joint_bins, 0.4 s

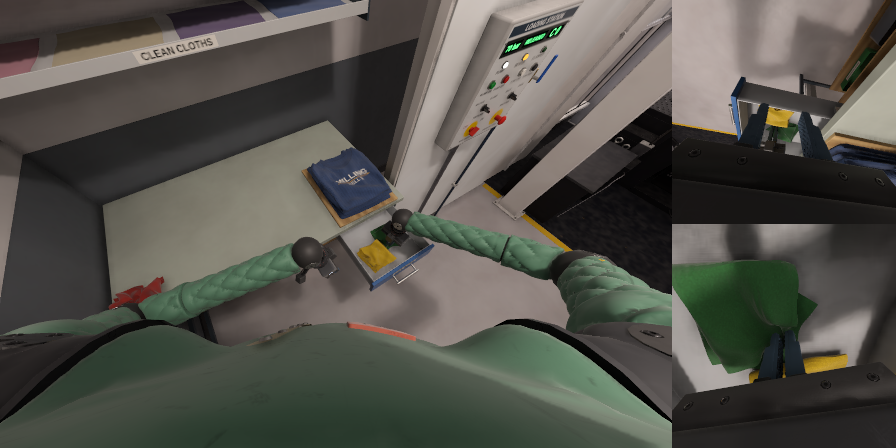R joints 34 45 -75 93 50 -64 -83, 611 -257 707, 1 5 -100, -72 -69 -4, 5. L joints 15 37 -62 129 25 -78 12, 430 12 897, 20 -32 -93, 85 53 0, 40. Torso joints 920. Base. Head 0 58. Camera 128 -1 1665, 52 0 -85, 0 -100 0

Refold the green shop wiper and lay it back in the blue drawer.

126 130 135 133 127 121 154 0 128 128 128 128 128 128 128 92 128 128 128 128 128 128
